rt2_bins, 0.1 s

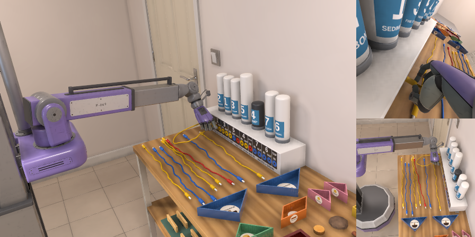R 778 49 31, 17 12 -98, -4 -99 -13, 0, tips 18 39 104, 22 59 103, 6 34 82, -8 30 74, -17 31 65. Base. Camera -1 -1341 767, 37 85 -38, 89 -44 -11

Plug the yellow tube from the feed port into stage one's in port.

0 130 128 128 128 129 124 255 128 130 126 129 126 126 128 128 127 128 128 128 128 128 127 128 128 128
